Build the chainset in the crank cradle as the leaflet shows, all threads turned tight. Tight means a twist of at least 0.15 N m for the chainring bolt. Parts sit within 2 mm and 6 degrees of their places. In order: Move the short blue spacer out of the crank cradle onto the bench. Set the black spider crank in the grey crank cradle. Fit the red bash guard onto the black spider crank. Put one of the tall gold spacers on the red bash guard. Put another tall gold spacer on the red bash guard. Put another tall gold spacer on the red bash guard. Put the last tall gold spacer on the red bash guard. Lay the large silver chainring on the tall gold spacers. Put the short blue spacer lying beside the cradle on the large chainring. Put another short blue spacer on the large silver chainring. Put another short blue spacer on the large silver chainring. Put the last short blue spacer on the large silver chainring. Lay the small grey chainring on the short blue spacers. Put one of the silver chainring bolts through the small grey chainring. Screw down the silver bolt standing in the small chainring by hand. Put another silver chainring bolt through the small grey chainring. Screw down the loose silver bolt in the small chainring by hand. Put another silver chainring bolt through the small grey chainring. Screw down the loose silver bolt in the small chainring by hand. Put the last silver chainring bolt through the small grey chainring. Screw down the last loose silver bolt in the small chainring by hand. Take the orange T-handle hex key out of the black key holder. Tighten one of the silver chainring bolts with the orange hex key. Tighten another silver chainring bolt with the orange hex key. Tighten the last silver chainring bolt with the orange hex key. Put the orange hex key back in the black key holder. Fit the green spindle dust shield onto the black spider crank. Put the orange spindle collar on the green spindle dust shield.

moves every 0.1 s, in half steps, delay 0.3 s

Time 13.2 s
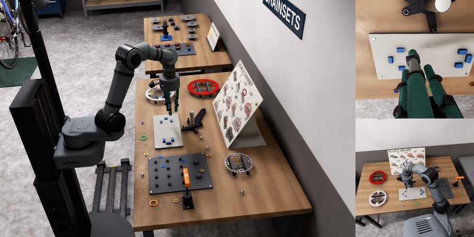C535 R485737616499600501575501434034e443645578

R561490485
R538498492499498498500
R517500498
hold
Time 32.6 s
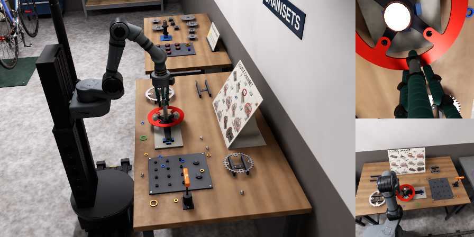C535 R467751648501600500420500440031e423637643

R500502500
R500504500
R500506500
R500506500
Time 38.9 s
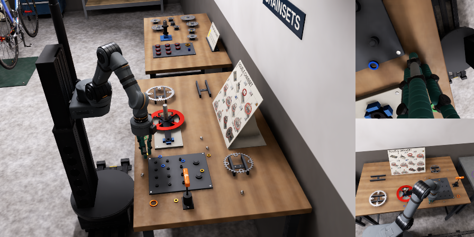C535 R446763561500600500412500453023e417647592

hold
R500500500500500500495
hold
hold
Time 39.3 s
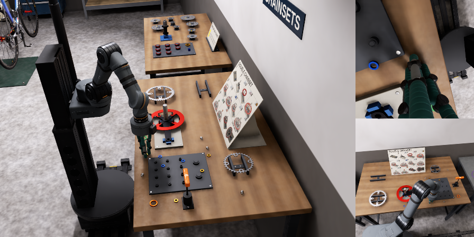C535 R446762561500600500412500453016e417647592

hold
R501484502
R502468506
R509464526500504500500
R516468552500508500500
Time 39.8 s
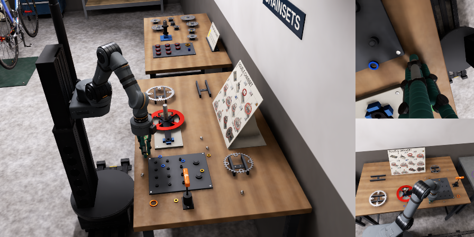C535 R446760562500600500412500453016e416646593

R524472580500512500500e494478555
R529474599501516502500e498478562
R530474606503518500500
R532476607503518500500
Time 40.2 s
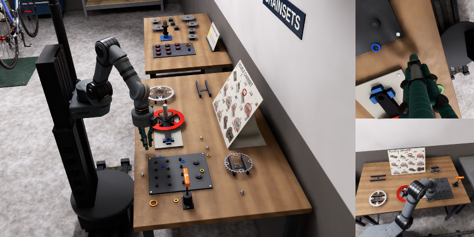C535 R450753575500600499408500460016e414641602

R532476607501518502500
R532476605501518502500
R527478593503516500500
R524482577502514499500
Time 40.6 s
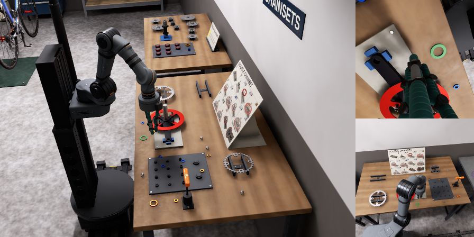C535 R457747599500600499404500473016e415637618

R517490554502510499500
R510498533
R505502515503502500500
hold
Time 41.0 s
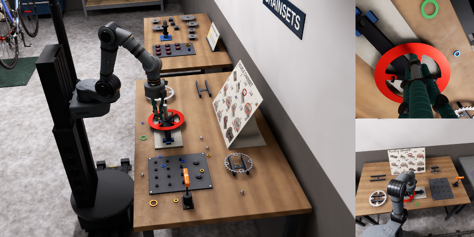C535 R462744614500600499402500482016e415636628

hold
R500500500
hold
R500502500
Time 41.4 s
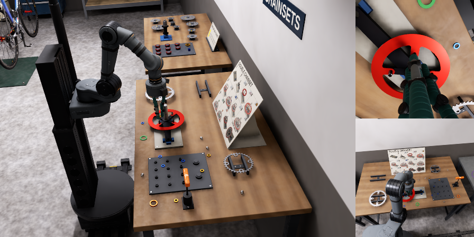C535 R462744615500600500402500483016e415636628

R497506500
R497510500
R499510498
R499510498
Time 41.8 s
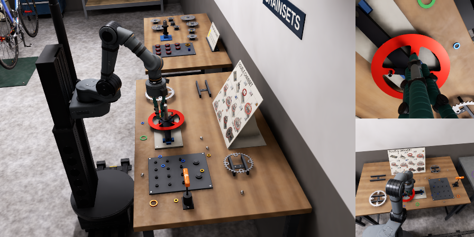C535 R462745615500600500402500483016e416636628

R499508498
R500508500
R500508500
R500510500
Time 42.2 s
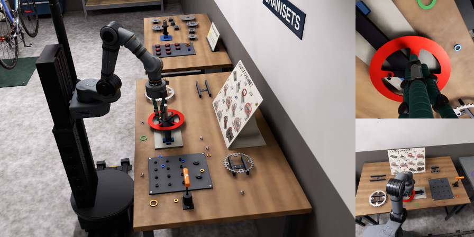C535 R462747615500600500402500482016e417636628

R500510500
R500508500
R500508500
R500508500
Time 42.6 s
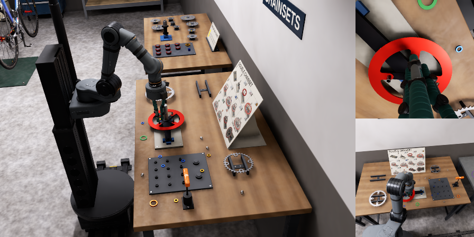C535 R462749615500600500402500483016e418637628

R500506500
hold
R500502500
R500504500
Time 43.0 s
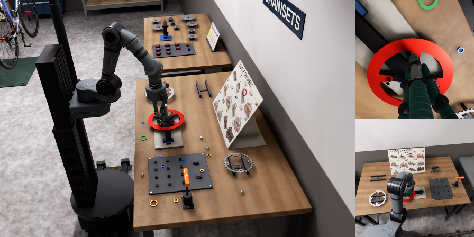C535 R462751615500600500402500482016e419637627

R500504500
R500506500
R500508500
R500510500
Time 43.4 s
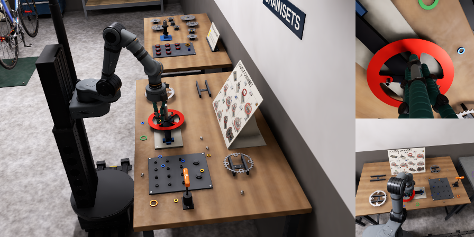C535 R462751615500600500402500482016e420637627

R500510500
R500508500
R500506500
R500504500
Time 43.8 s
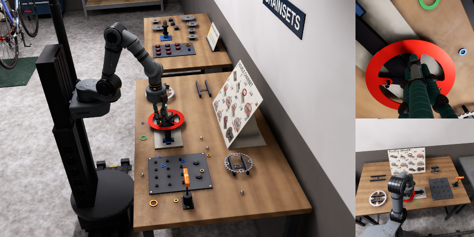C535 R462754615500600500402500483016e421638627

R500504500
R500504500
hold
R500500500
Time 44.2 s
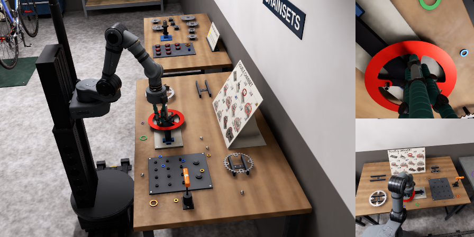C535 R462755615500600500402500482016e422638627

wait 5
R500500500498500501510
R500500500498500501506
hold
hold
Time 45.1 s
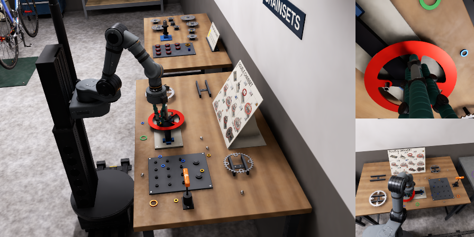C535 R462755615500600500402500482018e422638627

hold
hold
R500488500
R497476500
R486468499
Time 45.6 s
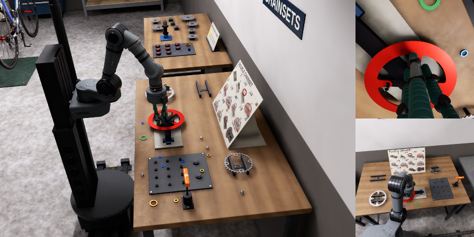C535 R462755615500600500402500482022e422638627

R475468498
R458478497
R449492496
R456498498
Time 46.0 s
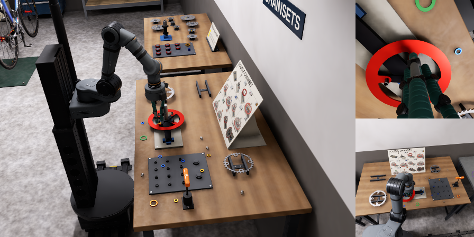C535 R458748615500600499402500482022e415636628

R472500498
R486500499
hold
hold
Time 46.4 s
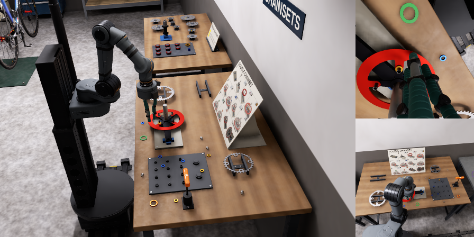C535 R449747614500600500402500483022e407635629

hold
B500497500
B500488500
B500475500
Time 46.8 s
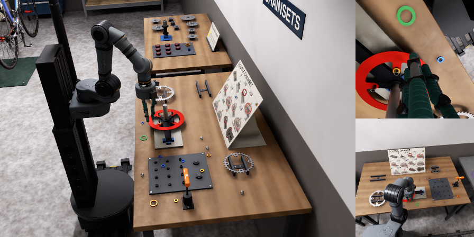C535 R449747614500600500402500482022e406635629

B500463500
B500452500
B501444500
B501440500
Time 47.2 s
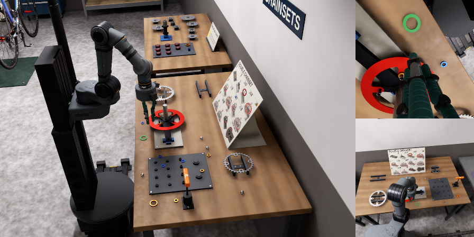C535 R450747602500600499402500482022e407635620

B500438500
B500439500
R500500500 B500443500
B501449500
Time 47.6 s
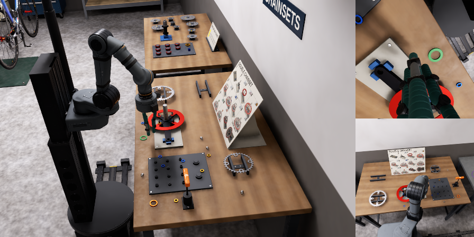C535 R452747575500600500402500483022e409635594

B501457500
B500468500
B500481500
hold
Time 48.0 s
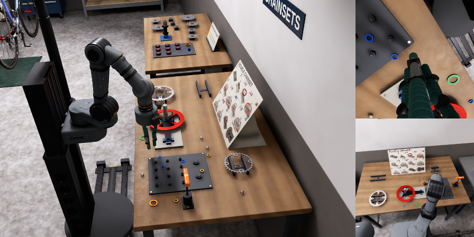C535 R454747555500600500402500483022e411635570

hold
hold
hold
hold
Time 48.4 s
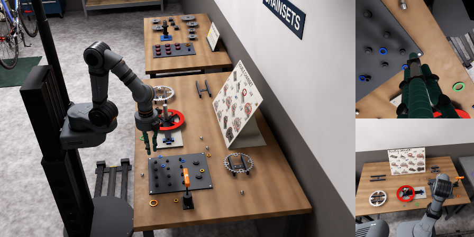C535 R454747550500600500402500483022e412635566

hold
hold
R517502501
R540504500
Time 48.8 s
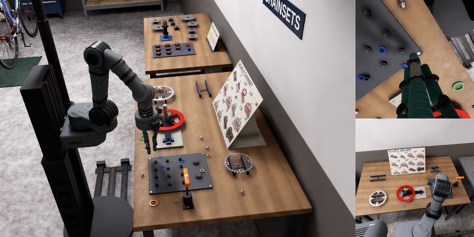C535 R454747551500600500402500482022e412635566

R569506501
R592508503
R607510505
R617510505
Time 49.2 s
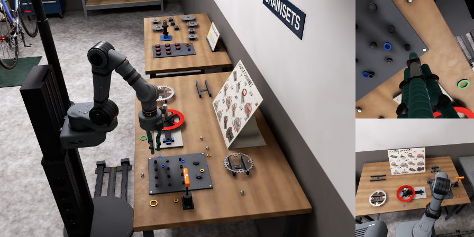C535 R463748551499600500402499482022e420636565

R622510504
R622510504
R622510504
R622510504
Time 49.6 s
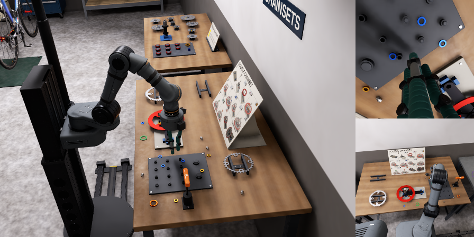C535 R491751552498600500402498483022e441643564

R610508503
R595508503
R567508501
R541510499
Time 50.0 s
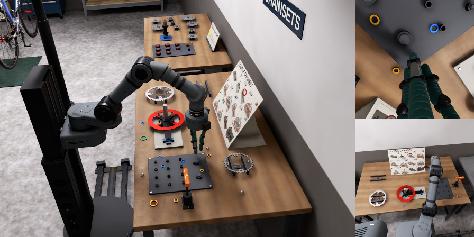C535 R513753553498600500402498483022e460657565

R520506499
R507500499500500497500
hold
hold
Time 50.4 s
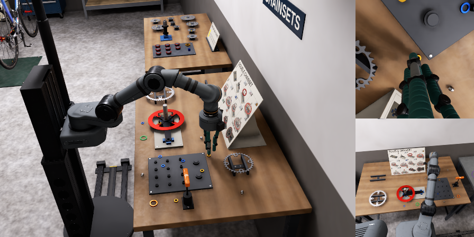C535 R523755553499600500402499483022e468666566

R494512502
R488522505
R490524506
R491520505
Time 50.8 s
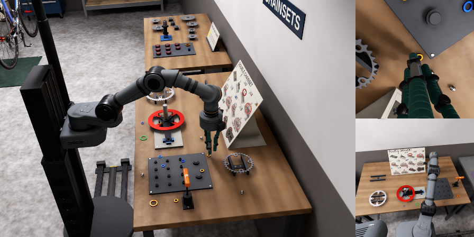C535 R523755553500600500402500483022e467665565

R494518502
R498518501
R500516500
R502516499
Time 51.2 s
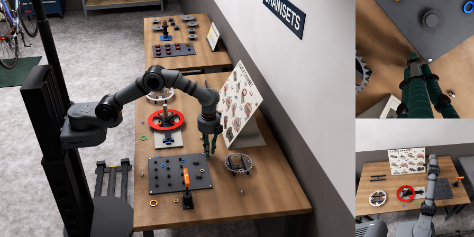C535 R521760554500600500402500483022e467664566

hold
hold
hold
hold
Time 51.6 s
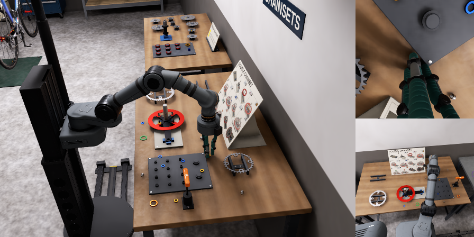C535 R521761554500600500402500483022e467665565

hold
R502504499
R502492499
R500474497
R500460494
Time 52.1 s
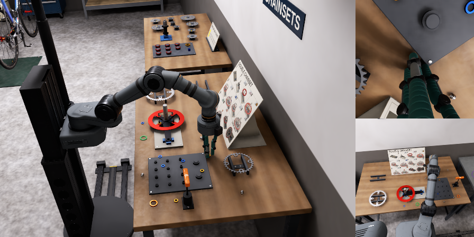C535 R521761554499600501402500483022e467665565

R502470493
R503486492
hold
hold
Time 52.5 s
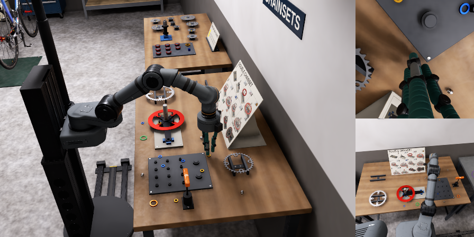C535 R521755553500600500402500483022e466663565

hold
R500500500
R500502500
R498512504
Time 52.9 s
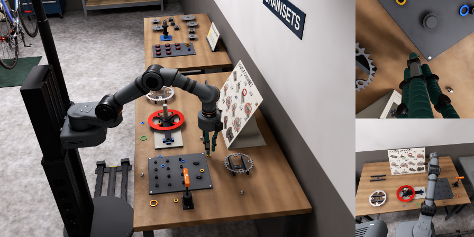C535 R521754553500600500402500483022e466663565

R498522507
R499524508
R500522506
R498520504
R500516503
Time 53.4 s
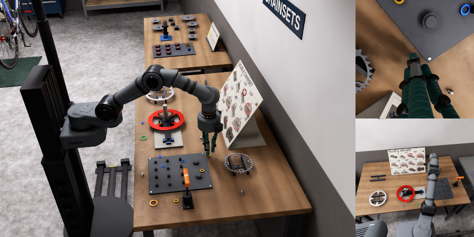C535 R521758554500600500402500483022e466664566

R501516502
R500516500
hold
hold
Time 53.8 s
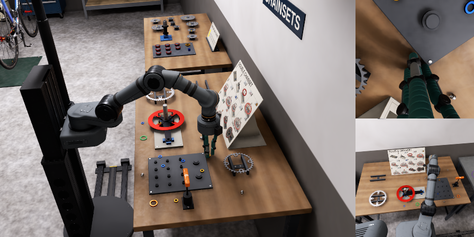C535 R521761554500600500402500483022e467665566

hold
hold
R502516499
hold
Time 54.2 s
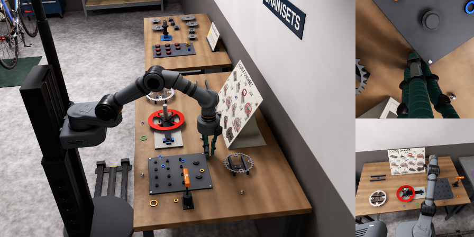C535 R521761554500600500402500483022e467665566

hold
R500506500
R502492499
R502474496
R502460493
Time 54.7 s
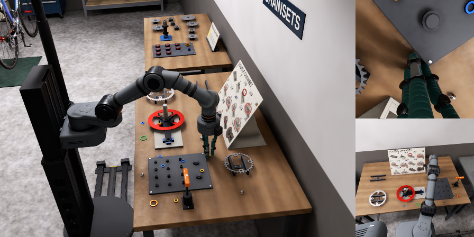C535 R521761554500600501402500483022e467665566

R501470492
R502486493
R503496495
hold
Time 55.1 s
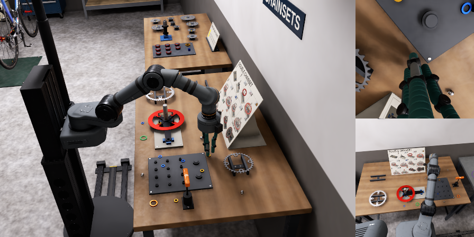C535 R521755553500600500402500483022e466663566

hold
hold
hold
hold
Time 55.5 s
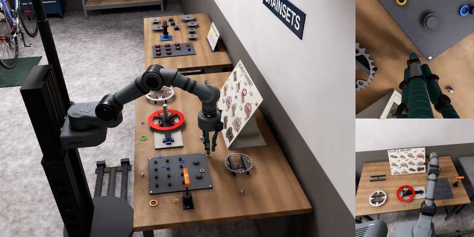C535 R521754552500600500402500483022e466663565

R498512504
R498524510
R498526510
R500522506
R500518503
R501516502
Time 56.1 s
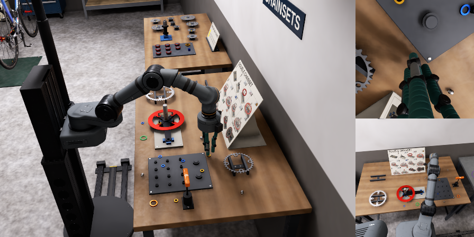C535 R521758554500600500402500483022e466664566

R500516500
R500516500
hold
hold
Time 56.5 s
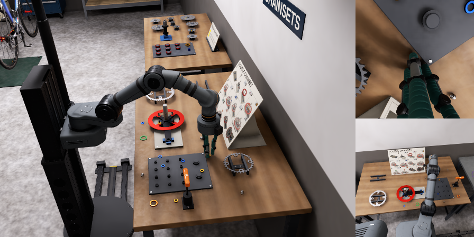C535 R521761554500600500402500483022e467665566

hold
hold
hold
R502506499
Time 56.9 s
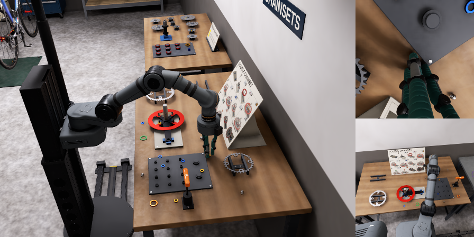C535 R521761554500600501402500483022e467665566

R502492499
R502474496
R500460494
R501470492
R502486490
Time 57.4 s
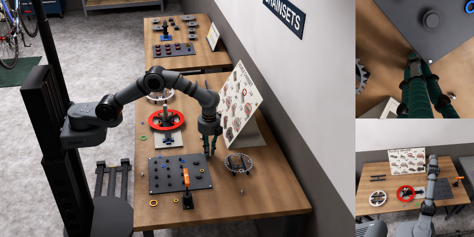C535 R521759554499600500402499483022e467664566

hold
hold
hold
hold
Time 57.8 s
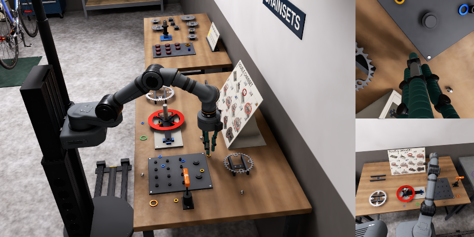C535 R521754552500600500402500483022e466663565

hold
hold
R498512504
R499524508
R499526508
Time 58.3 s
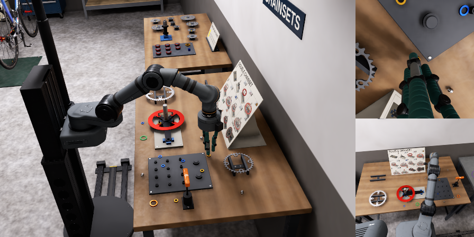C535 R521755553500600500401500483022e466663565

R500522506
R498518504
R500516503
R500516500
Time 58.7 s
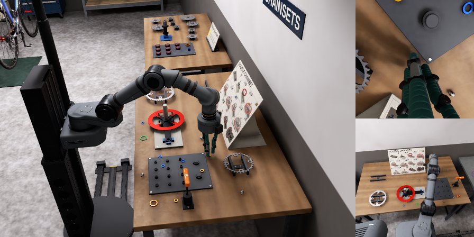C535 R521760554500600500402500483022e467664566

R502516499
hold
R502518499
hold
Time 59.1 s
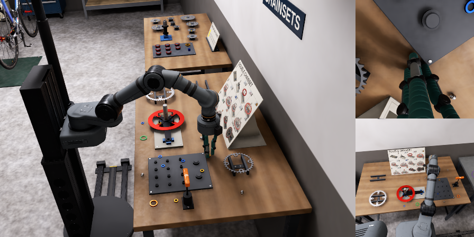C535 R521761554500600500402500483022e467665566

hold
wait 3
R502506499
R502492499499500498507
R504474499499502498500
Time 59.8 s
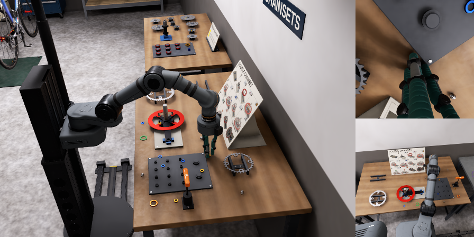C535 R521761554500600501402500483022e468665566

R506460500
R510472502499504498500
R513490500500506500500
hold
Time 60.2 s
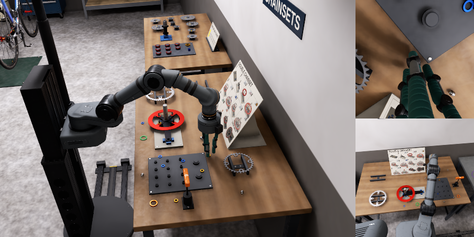C535 R522755555500600500401500484029e466664566

R503500500
hold
hold
hold
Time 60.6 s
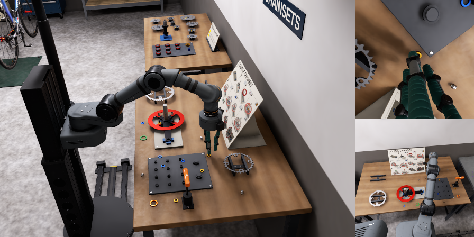C535 R523755555500600500401500486029e467665567

hold
R500512500
R500522500
R500524500
R502520499
